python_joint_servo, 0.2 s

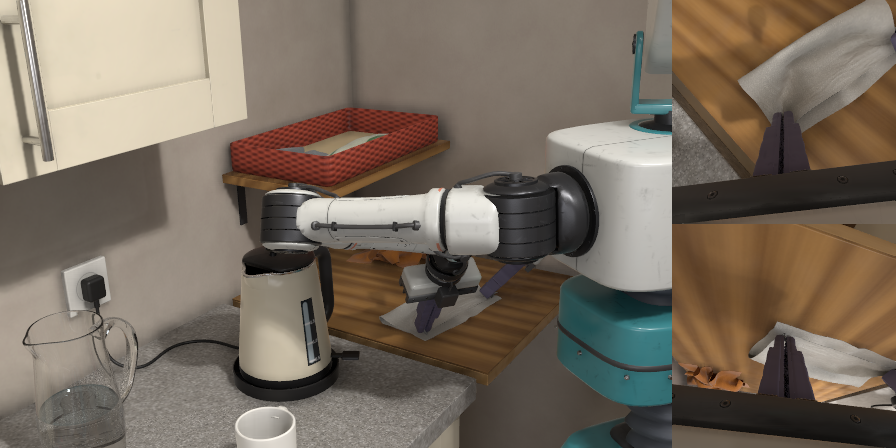R joints 28 14 -37 105 30 -77 2, 531 -6 22, 47 44 -77, -68 73 0, 2. L joints 84 52 -110 132 -144 72 91, 445 180 22, 54 -3 -84, -6 -100 0, 2. Torso joints 402. Base. Camera -734 742 672, 90 -30 -33, -33 -94 -4
right.servo_j([0.496, 0.250, -0.648, 1.833, 0.519, -1.351, 0.036])
right.gripper.move(0.002)
left.servo_j([1.459, 0.900, -1.920, 2.298, -2.520, 1.249, 1.580])
left.gripper.move(0.002)
torso.move(0.402)
base.move(0.000, 0.000, 0.000)

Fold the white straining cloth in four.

right.servo_j([0.477, 0.264, -0.642, 1.859, 0.515, -1.355, 0.045])
right.gripper.move(0.012)
left.servo_j([1.449, 0.893, -1.920, 2.315, -2.534, 1.268, 1.599])
left.gripper.move(0.012)
